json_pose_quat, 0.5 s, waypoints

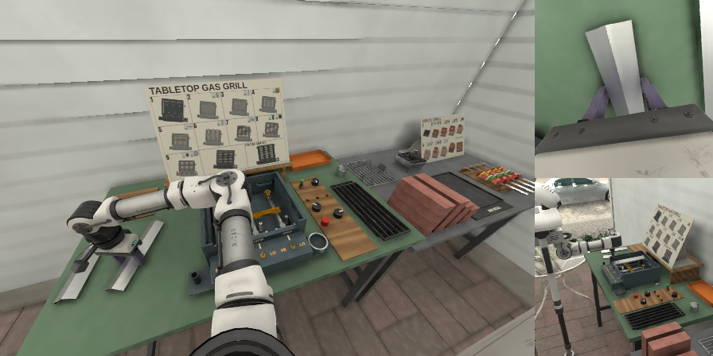R 673 302 864, 0 0 -100, 34 94 0, 55. Base. Head -19 38. Camera 252 -28 1442, 75 -25 -62, -32 -95 0
{"arm": {"position": [0.673, 0.302, 0.864], "rotation": [0.002, 0.172, 0.985, 0.002], "gripper": 0.055}, "base": [0.000, 0.000, 0.000], "head": [-0.325, 0.664]}

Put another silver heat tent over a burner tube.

{"arm": {"position": [0.673, 0.280, 0.948], "rotation": [0.001, 0.159, 0.987, 0.002], "gripper": 0.046}}
